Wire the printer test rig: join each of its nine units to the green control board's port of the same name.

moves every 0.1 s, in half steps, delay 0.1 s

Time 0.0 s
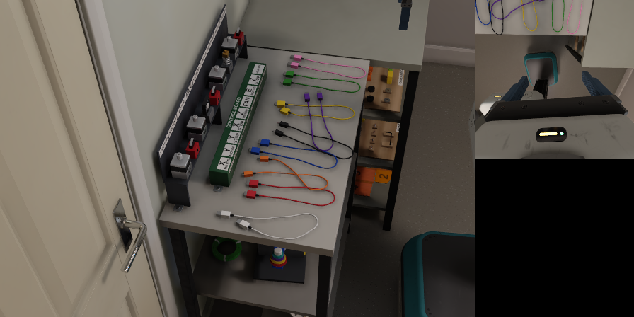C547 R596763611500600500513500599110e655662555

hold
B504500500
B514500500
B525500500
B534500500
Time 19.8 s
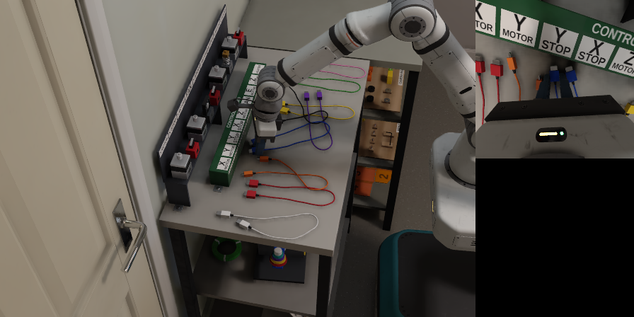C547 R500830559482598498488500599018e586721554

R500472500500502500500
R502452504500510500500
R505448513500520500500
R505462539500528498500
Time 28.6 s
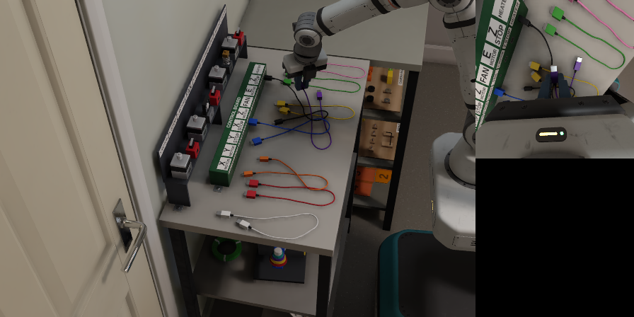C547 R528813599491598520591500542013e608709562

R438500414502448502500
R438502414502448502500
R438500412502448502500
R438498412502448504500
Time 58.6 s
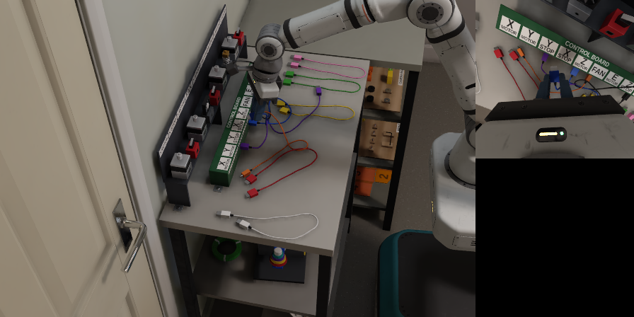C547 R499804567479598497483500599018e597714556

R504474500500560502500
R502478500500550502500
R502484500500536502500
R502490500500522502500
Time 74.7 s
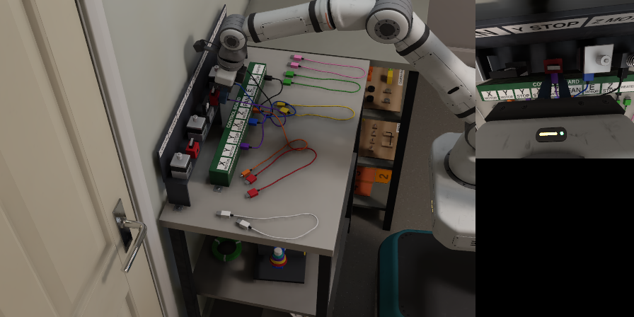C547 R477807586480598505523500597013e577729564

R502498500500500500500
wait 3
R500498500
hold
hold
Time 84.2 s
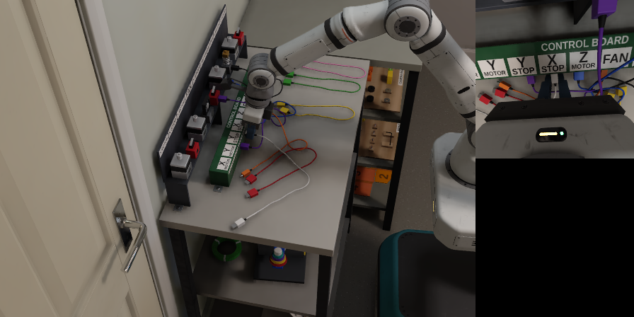C547 R494825569483598504524500597013e583723557

hold
R485500504501500506500
R494500501502500504500
R500498500500500502500
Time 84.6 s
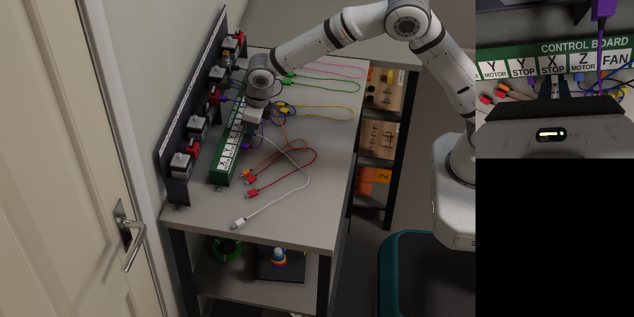C547 R494825569483598505524500597013e584722557

R504498500
hold
hold
R502498500
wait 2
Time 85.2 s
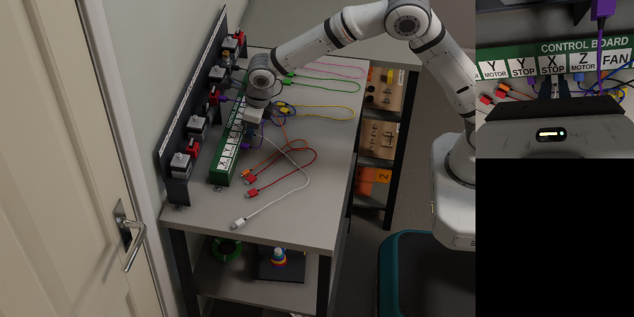C547 R494825569482598504524500597013e585722557

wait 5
R502498500500500500510
R502498500500500500508
hold
R500500500
hold
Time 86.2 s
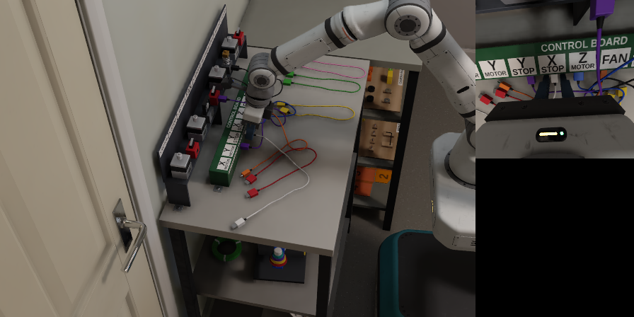C547 R495825569482598504524500597021e585722557

R500492500
R502476498500500500497
R505460491500498500500
R507448479500492498500
R502454466500476500500
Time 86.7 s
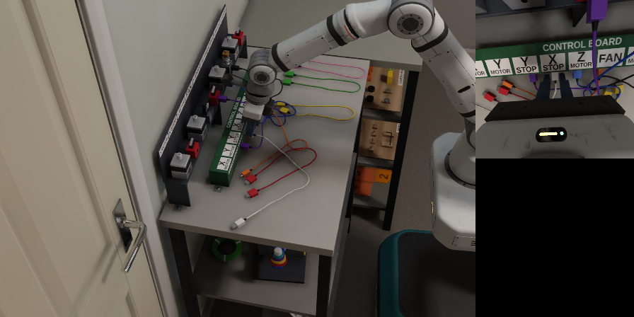C547 R495819568482598504523500597018e588719556

R495472453500454500500
R493490441500440500500
R490500434500436498500
R490506430500436498500
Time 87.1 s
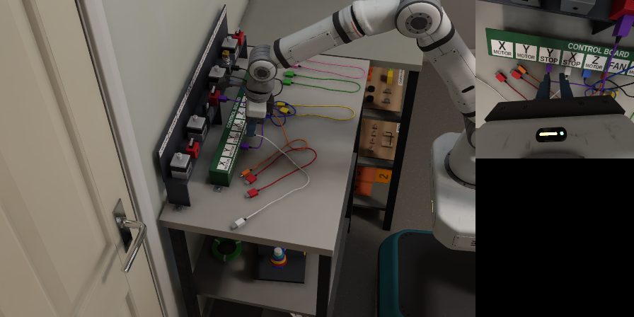C547 R494814558482598498489500599018e588719553

R490506430500436500500
R492504435500442500500
R492504445500450500500
R495504459500464500500
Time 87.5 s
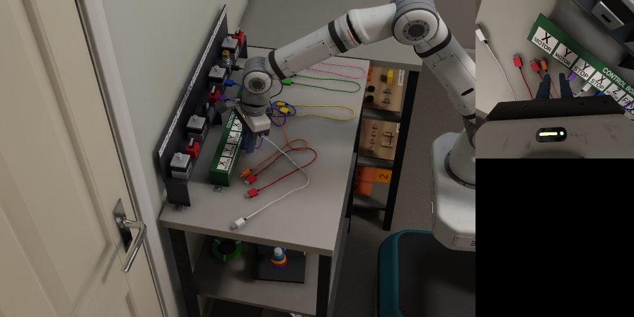C547 R493815544485599492448499586018e585721549

R497502473500476500500
R500500486500488500500
hold
hold
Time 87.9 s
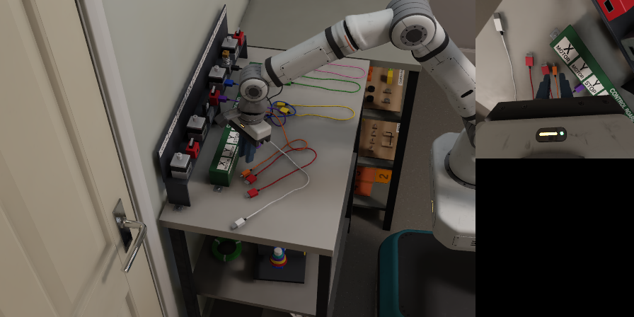C547 R492816539487599490436499577018e584722548

R500500500498500500500
hold
R502500504500500500500
R512502514500504500500
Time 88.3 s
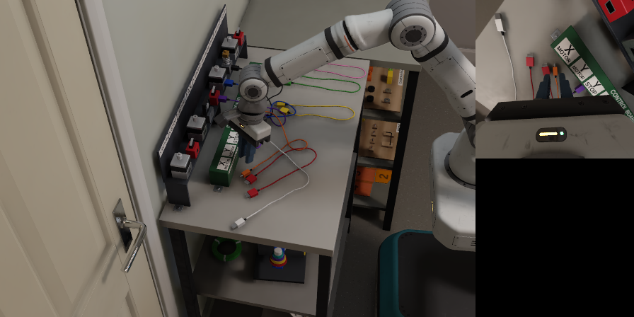C547 R492816539487598489436500577018e584722548

R522510521500506500500
R518532516
R509554507500502500500
R502562502
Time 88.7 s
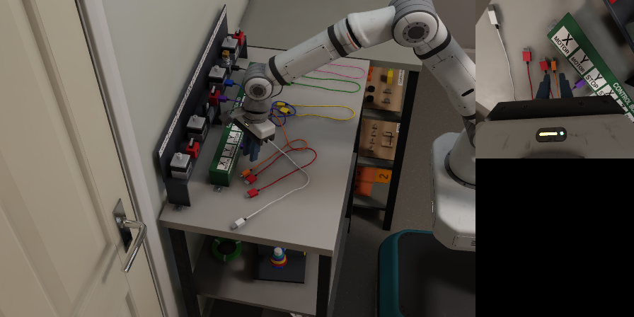C547 R495820542486598489438500578018e585722549

R500552502
R492532499
R485516494
R481504492
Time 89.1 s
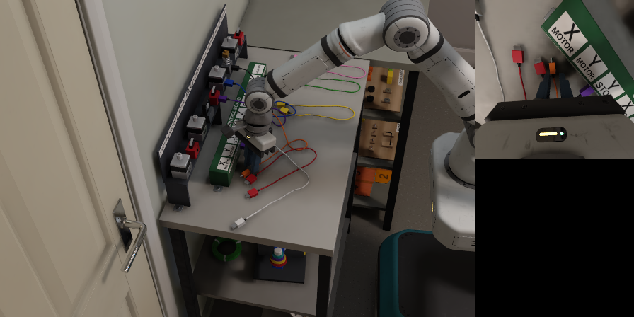C547 R494830542486598489438500579018e580725549

R483500490
hold
hold
R500498498500500500482
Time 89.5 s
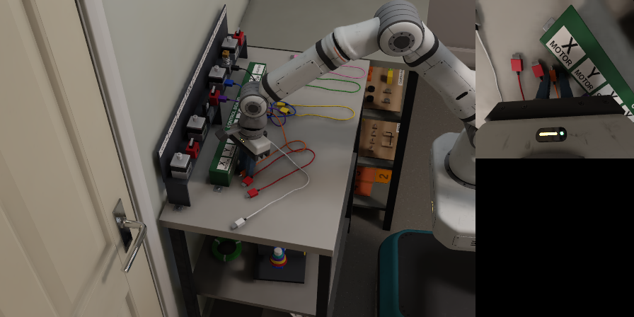C547 R491830541487599489438500579018e579726548

hold
hold
hold
hold
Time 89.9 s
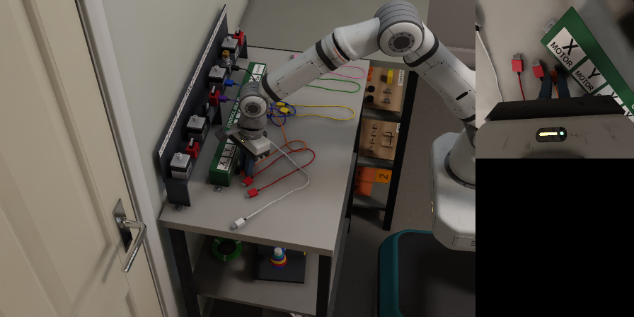C547 R491830540487599489438500579010e579726548

hold
R500482500500502500500
R500462500500506500500
R500434500500522502500
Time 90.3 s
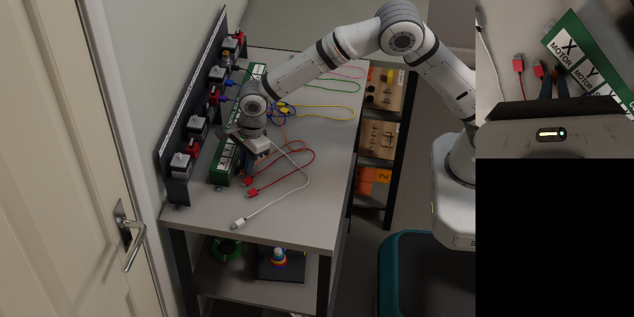C547 R491827540486598489440500580010e580725548

R500414502500538502500
R499402512498554502500
R493406527498562504500
R481434558500564504500
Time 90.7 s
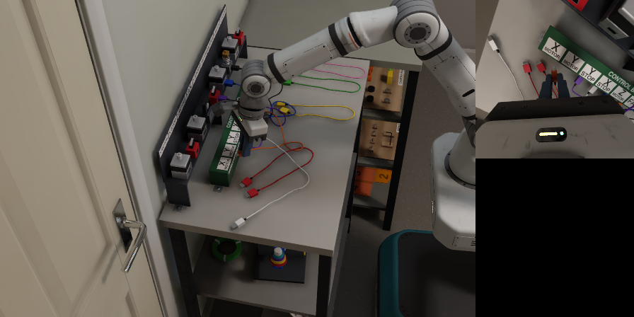C547 R491808543481598494471500596010e588719548

R474466586502564504500
R470492599500560502500
R469502595500552504500
R467508575502538504500
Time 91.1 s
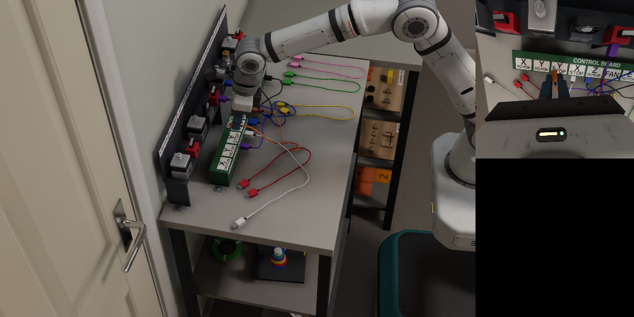C547 R485804561478598502513500599010e586721554

R466512550502524502500
R469514526
R474512513500504500500
hold
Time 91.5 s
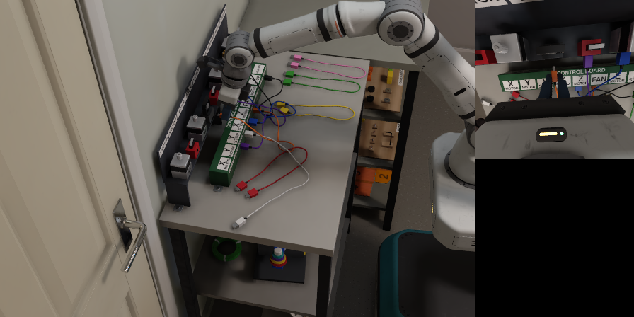C547 R478807569478597505524500597010e580726556

R496502500
hold
R500500500
R500498500
R500494500498500496500
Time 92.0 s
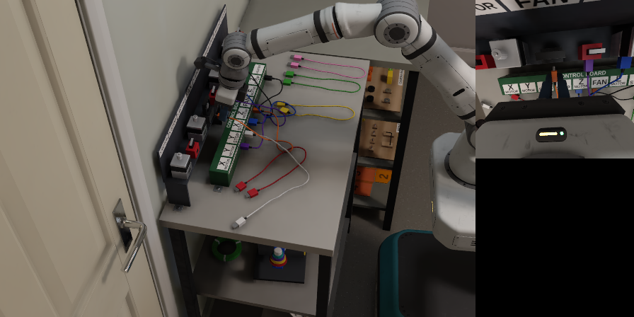C547 R478807569478597506524500597010e579726556

R498492500499500492500
R496494502499500492500
R496496502
R496498502
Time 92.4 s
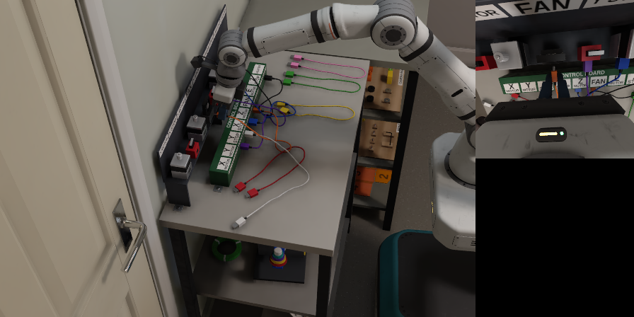C547 R477806569482598505524499597010e577728557

R496500502
R496500502
R496500502
R496498502
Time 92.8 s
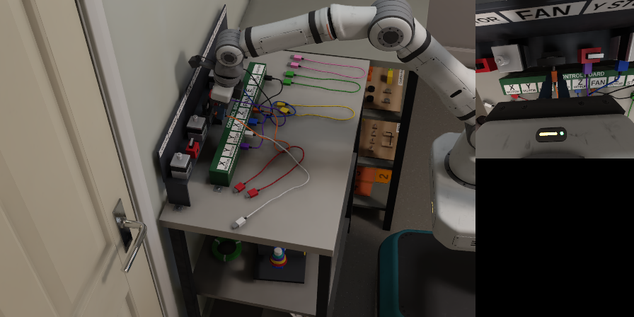C547 R476806569483598505524500597010e576729557

R496498502
R500498500
hold
hold
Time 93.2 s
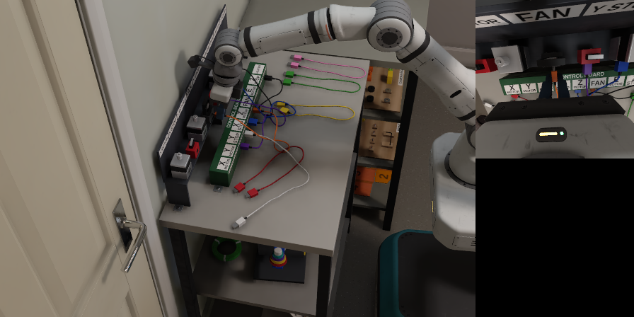C547 R476806569483598505524500597010e576729557

hold
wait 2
R502502498498498498500
R504504496
R504504498
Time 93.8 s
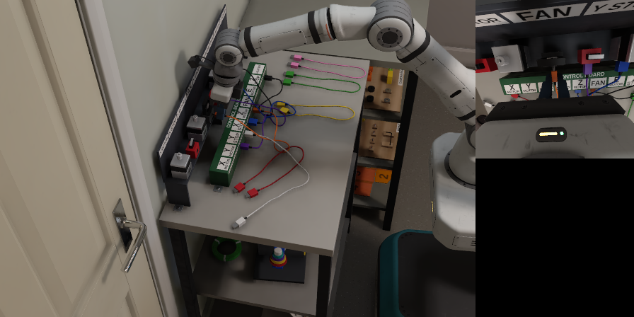C547 R476806569484599504523500597010e576729557

R500502500
R496500502
R492500503
R490500503
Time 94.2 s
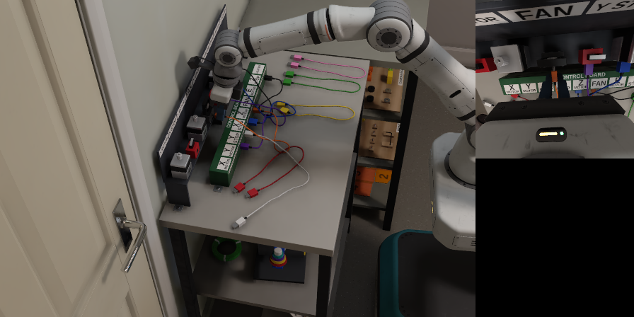C547 R476806569484599504523500597010e575730557

R488500503500500502500
R485500504
R483500504502500504500
R479500506
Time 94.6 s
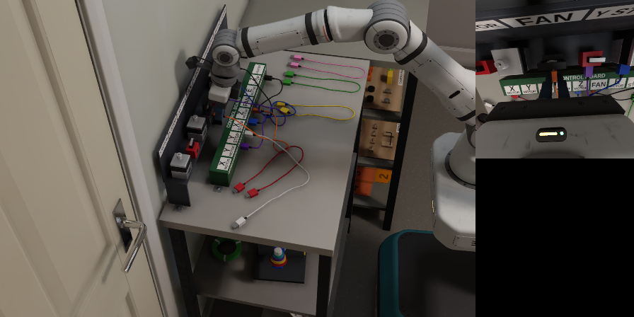C547 R475806569485599504523500597010e574732557

R477500505501500506500
R473500507501500508500
R471500507
hold
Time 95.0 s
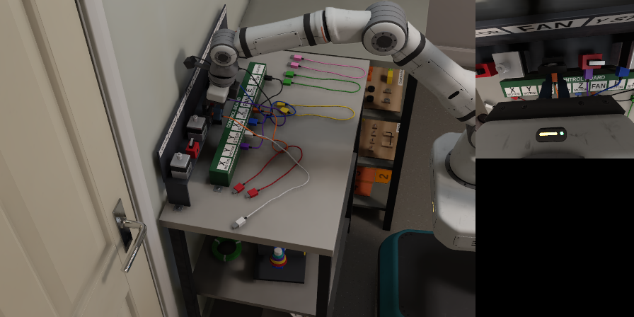C547 R474806570485599504524500597010e572733557

R477500505
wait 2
R488500503501500506500
R496500502502500502500
R502498500500500500500
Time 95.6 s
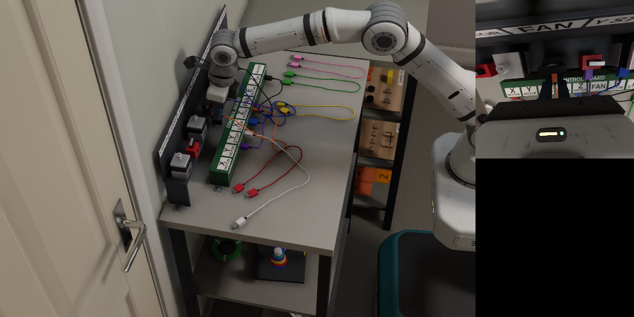C547 R474806570484599504524500597010e573732557

R506498499
hold
hold
hold
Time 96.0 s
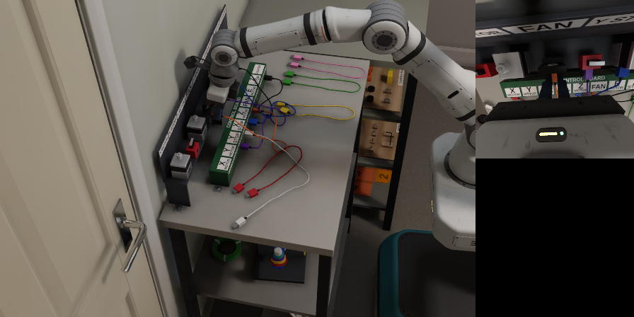C547 R474806570484599504524500597010e574731557

R502498500500500500500
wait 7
R502498500500500500510
R502498500500500500508
hold
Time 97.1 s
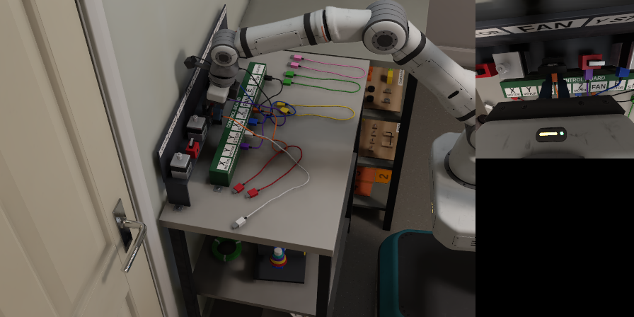C547 R474806570484599504523500597011e574732557

hold
hold
R500490500
R500476498
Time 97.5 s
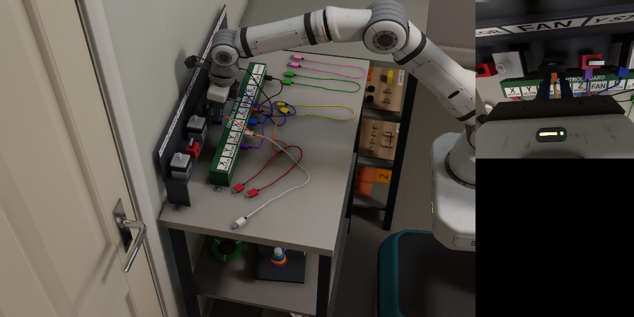C547 R474806570484599504524500597018e574731557

R506468481500488500500
R515472455500474500500
R525482428500458500500
R529494411500446500507
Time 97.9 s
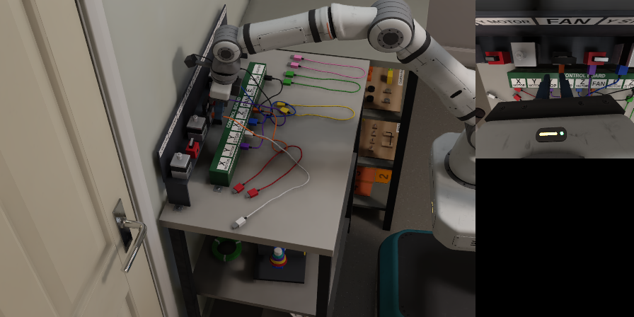C547 R477801561483599501507500600018e577728554

R532502401500438500500
R532508399500438500500
R532522401500438500500
R529540407500438500500
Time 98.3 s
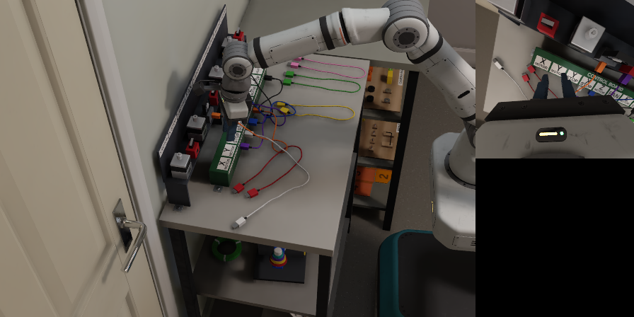C547 R483803541484599494463499593025e582723547

R523552422498442500500
R517556440498448500500
R513548461498460500500
R509536477500474500500
